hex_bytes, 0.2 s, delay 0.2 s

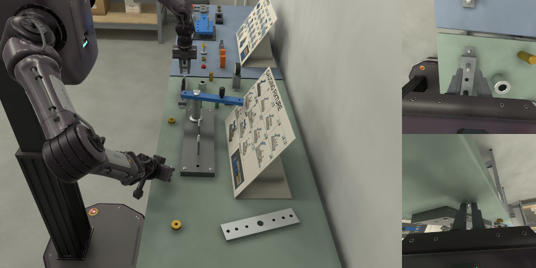R -97 877 851, 31 71 64, -90 0 44, 9. L -56 823 1461, 0 100 -1, 100 0 -2, 24. Base. Camera 1754, 2 64 77, 100 -3 0

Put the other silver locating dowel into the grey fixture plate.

7DB7FD7DF800800800FF98017FA828800800800C8A800800800
